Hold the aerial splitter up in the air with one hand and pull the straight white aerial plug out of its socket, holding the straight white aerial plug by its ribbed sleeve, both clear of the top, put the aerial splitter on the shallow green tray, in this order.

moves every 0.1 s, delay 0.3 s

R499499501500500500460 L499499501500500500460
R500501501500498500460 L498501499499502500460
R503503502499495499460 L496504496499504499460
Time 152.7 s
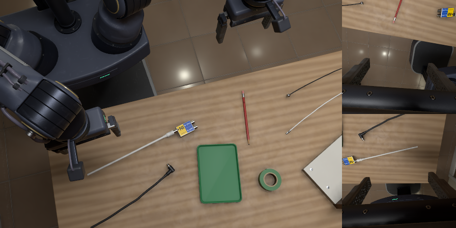C574 R457668283500600500406500466110e391602326 L544666351500600500406500466110e489599407

R507507503498490499500 L492510490498508499500
R511510505496485498460 L488516483496514499460
R514513505496481498460 L486521479495518499466
R515512506496480497462 L485522478495519499500
R515513505496480497500 L485522477494519500500
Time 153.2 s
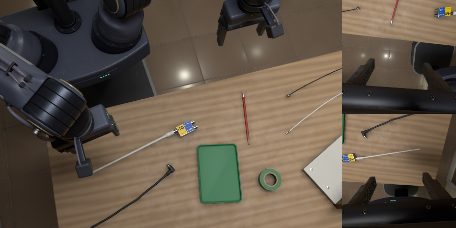C574 R461671285502600497413500451067e392602326 L541671346501600496402500481070e490599407

R515513506496481497500 L485522477494519500500
R515514506497481497500 L484523478494519500500
R515513506497481496500 L484523478494519500500
R515513506497480496500 L484522478495519501500
R515512507497480496500 L483522478495519502500
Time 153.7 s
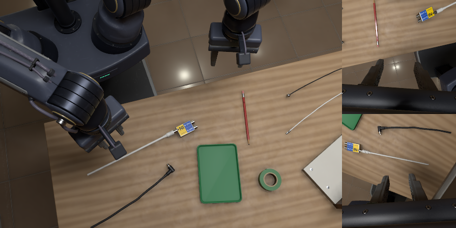C574 R468678287508599493433500426036e394603325 L534683334498599487401500512058e493599403

R516513507498480496500 L483523478494519502500
R515513507498480496500 L483524479494520502500
R516513507498480495500 L483524479495520502500
R515512507499481495500 L484523479495519503500
R515513507499481495500 L483524480495519503500
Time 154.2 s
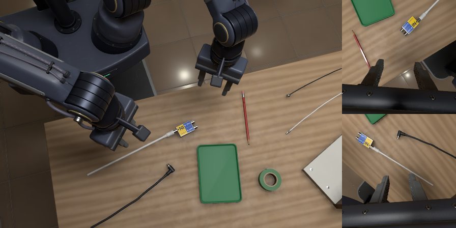C574 R478686291518598493467500406036e396605322 L526696322489597480413500549058e500600395

R515513508499480495500 L483524480496519503500
R515513508500480496500 L483524481496519504500
R515513508500481496500 L483524482496519504500
R515513508500481495500 L484523485496518504500
R515512508500481495500 L485522488497516504500
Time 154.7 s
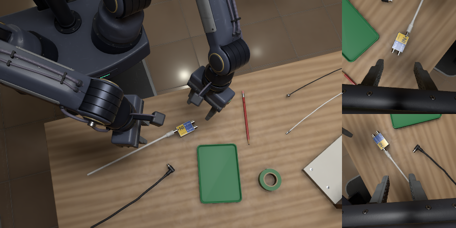C574 R486693294527596501502500400036e399609316 L517710311475594479435500576058e509605382

R513510507501483496500 L489518491498512503500
R509507505501488497500 L493511495499508502500
R504503504500493498500 L496505499499504501500
hold
hold
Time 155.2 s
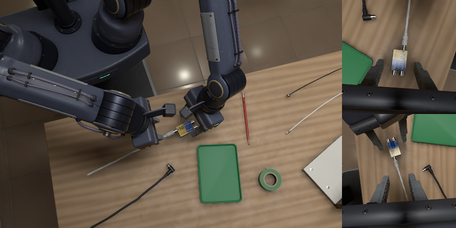C574 R493698298532594510529500404036e402615309 L512719306466592482453500588058e517611372

L499499500
hold
hold
hold
R497499501 L498498501
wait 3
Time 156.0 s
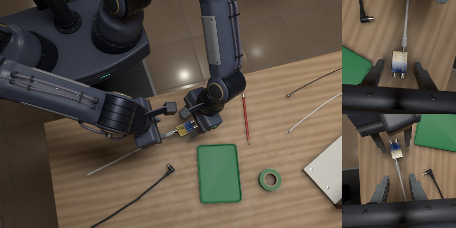C574 R493698298532594510531500405036e402615308 L512719305465592482454500589058e517612372

R501501501501498499500 L496506499
R503502502501496499500 L493513498
R505505504501492498500 L491518498
R507506505501490498500 L492518498
R506505504501491498500 L494513498500500499500
R504503504501493498500 L496508499
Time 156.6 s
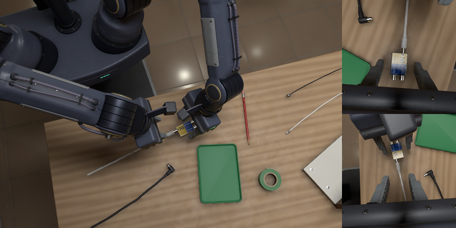C574 R494699299533594512535500406036e403617306 L510723305465592482454500589058e519614369

L497503500
R500500501
hold
L499499501500500500460
L499499501500500500460
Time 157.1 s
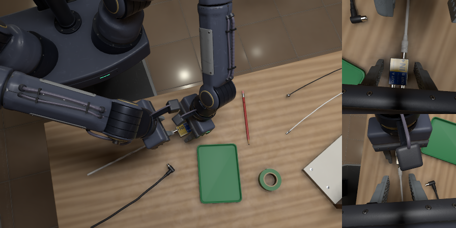C574 R497701300534593518546500411036e405620304 L508728304466592482454500589058e520615366

L499499500500500500460
hold
hold
L499499501500500500460
L499499501500500500465
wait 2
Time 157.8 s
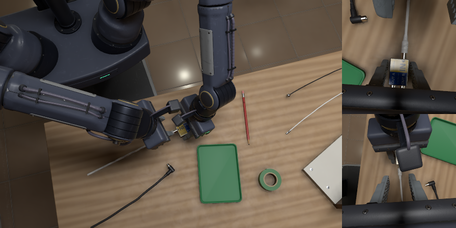C574 R497701300534593518546500411036e405620304 L508728304466592482454500589034e520616366

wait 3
L499494500
L499487500
L499476500
L499467501
L499464501
L498469501
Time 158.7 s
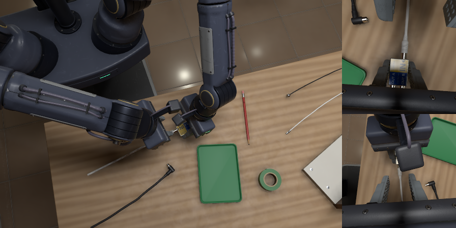C574 R497701300534593518546500411036e405620304 L508725304465592482454500589034e518613369

L498477500
L499485500
L499493500
hold
hold
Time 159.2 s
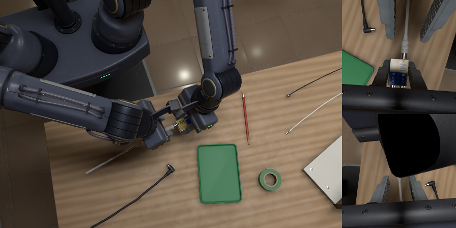C574 R497701300534593518546500411036e405620304 L508710304466592482454500589034e513608375

L499499501
hold
R499501501
R501507502
R503514503499500500500
R505517504
R504515504
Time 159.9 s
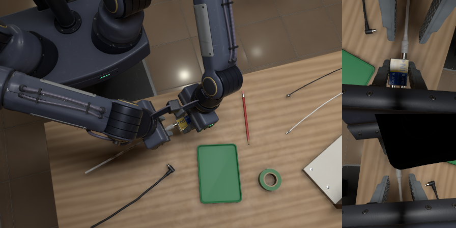C574 R497702300534593518546500411036e405620304 L508709304465592482454500589034e513608375

R503510502
R501505502
R500502501
hold
hold
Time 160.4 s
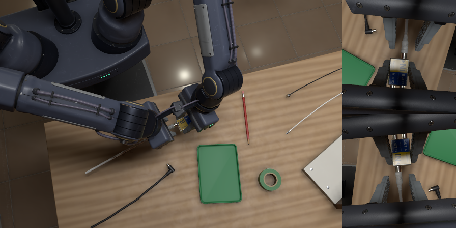C574 R499709302533593517546500411036e409623303 L508709304465592482454500589034e513608375

R499499501500500500464
hold
hold
hold
hold
hold
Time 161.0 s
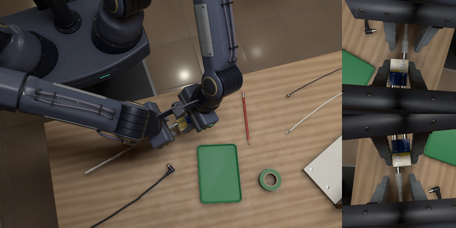C574 R499710302533593517546500411025e409623303 L508709304465592482454500589034e513608375

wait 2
R498499500
R497499500
R495499499
R492499497
R488499495
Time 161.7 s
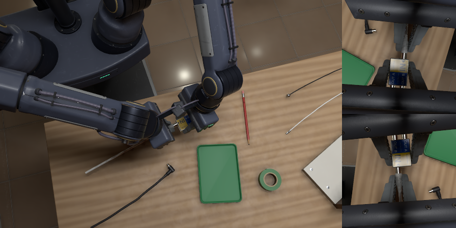C574 R499710302533593517546500411011e409623303 L508709304465592482454500589034e513608375

R484499493
R482500491
R484499492
R491499496
R495499499
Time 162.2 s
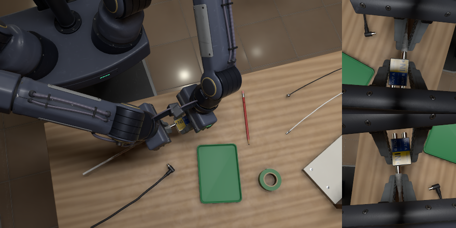C574 R495710300534593517546500411011e405622302 L508709304465592482454500589034e513608375

hold
hold
hold
R501504502 L503499495
R504510503 L508499487
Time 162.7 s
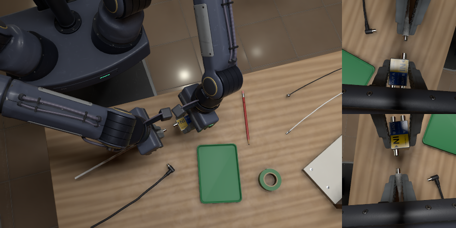C574 R492710298533593517546500411011e403621301 L508709304465592482454500589034e513608376

R508519505 L517499475
R511525506 L525499466
R509528506 L530501459
R506526503 L530504458
R503522502 L529510458
R501517502 L527516462499500499500
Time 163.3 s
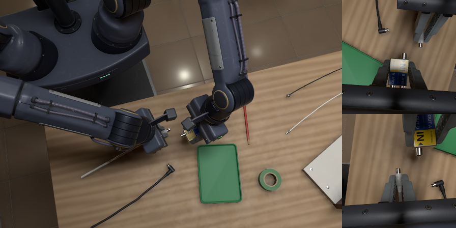C574 R497720300533593517546500411011e409626300 L518709290465592483454499589034e518615365

R499512501 L521523470
R499507501 L515527479
L508526489
L503521495
L500515499
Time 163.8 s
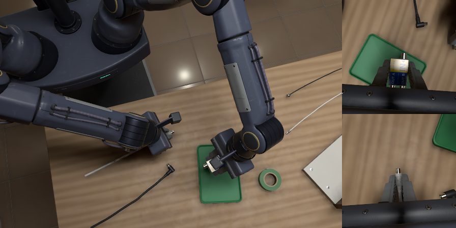C574 R498728301533593517546500411011e413630299 L531718274465592482455500589034e525631349

L499509500
hold
L499500500
hold
L499499501
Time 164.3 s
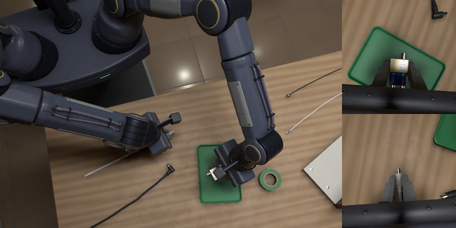C574 R498729301533593517546500411011e413630299 L533727271466592482454500589034e526635346

R499500500500500500517 L499499501500500500520
hold
hold
hold
hold
hold
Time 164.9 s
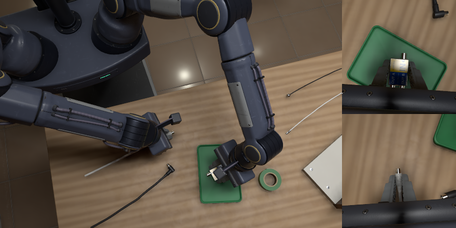C574 R498729301533593517546500411018e413631299 L533727271466592482454500589054e527635346

R499498501 L499498500
R499493501 L499493500
R499486501 L498486501
R499474501 L498474501
R499463501 L499463501
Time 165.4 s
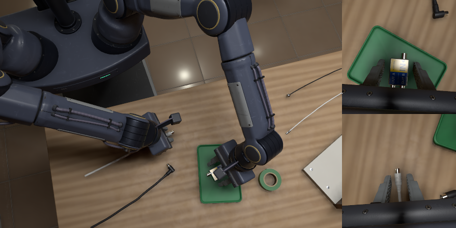C574 R498727301533593517546500411028e413630299 L533725271466592482454500589054e526635346

R499455501 L499455501
R499454501 L499454501
R499464501 L499463500
R499477500 L499476500
R499489500 L499489501
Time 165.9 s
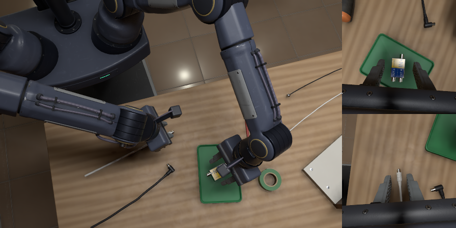C574 R498710301533593517546500411028e407622303 L533708272466592482454501589054e523627350

hold
hold
hold
hold
hold
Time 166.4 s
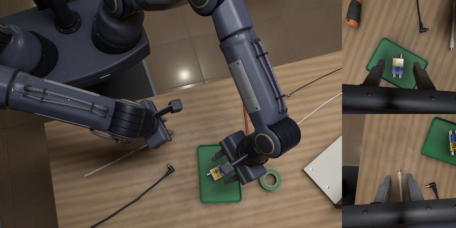C574 R498704301533593517546500411028e406620304 L533702271466592482454500589054e522626351

hold
hold
hold
hold
hold
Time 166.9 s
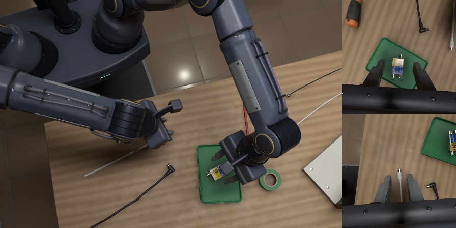C574 R498704301533593517546500411028e406620304 L533702272466592482454500589054e522626351

hold
hold
hold
hold
hold
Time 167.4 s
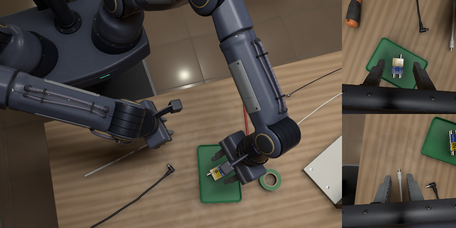C574 R498704301533593517546500411028e406620304 L533702272466592482454500589054e522626351

done
